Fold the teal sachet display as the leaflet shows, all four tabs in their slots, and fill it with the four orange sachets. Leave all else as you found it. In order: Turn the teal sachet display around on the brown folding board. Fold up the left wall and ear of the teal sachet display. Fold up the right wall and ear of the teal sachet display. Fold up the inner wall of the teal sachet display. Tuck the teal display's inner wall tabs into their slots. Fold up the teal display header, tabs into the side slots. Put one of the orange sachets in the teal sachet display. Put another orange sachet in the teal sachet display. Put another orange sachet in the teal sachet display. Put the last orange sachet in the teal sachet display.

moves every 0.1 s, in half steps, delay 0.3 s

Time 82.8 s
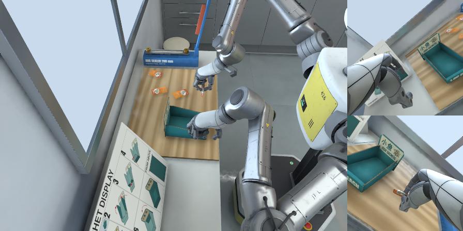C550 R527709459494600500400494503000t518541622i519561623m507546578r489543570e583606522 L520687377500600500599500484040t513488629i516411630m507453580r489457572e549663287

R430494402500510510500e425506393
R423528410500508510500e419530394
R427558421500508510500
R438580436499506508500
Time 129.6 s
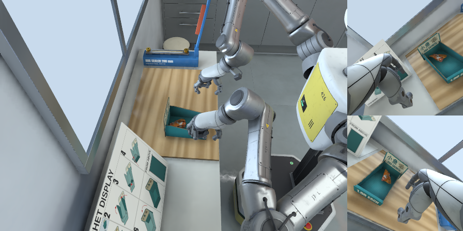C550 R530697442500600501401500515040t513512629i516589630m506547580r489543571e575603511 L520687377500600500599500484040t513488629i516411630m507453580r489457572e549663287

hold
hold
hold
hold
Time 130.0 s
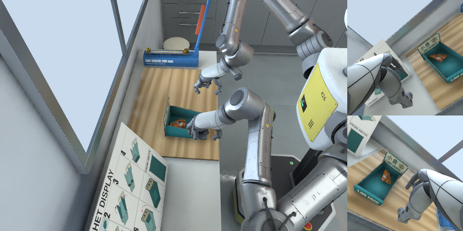C550 R530697442500600501401500515040t513512629i516589630m506547580r489543571e575603511 L520687377500600500599500484040t513488629i516411630m507453580r489457572e549663287

hold
hold
hold
hold
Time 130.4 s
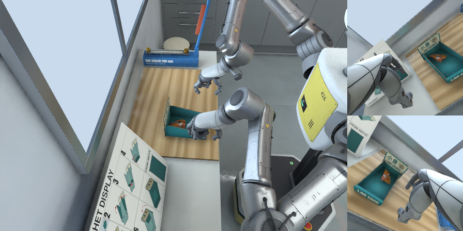C550 R530697442500600501401500515040t513512629i516589630m506547580r489543571e575603511 L520687377500600500599500484040t513488629i516411630m507453580r489457572e549663287

hold
hold
hold
hold
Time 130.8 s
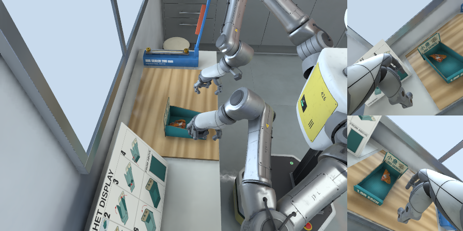C550 R530697442500600501401500515040t513512629i516589630m506547580r489543571e575603511 L520687377500600500599500484040t513488629i516411630m507453580r489457572e549663287

hold
hold
hold
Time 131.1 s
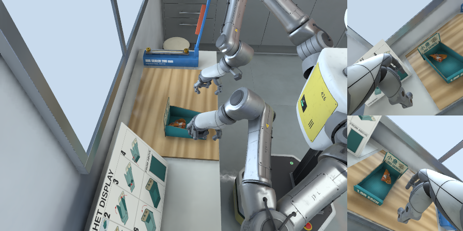C550 R530697442500600501401500515040t513512629i516589630m506547580r489543571e575603511 L520687377500600500599500484040t513488629i516411630m507453580r489457572e549663287

hold
hold
hold
hold
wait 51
done
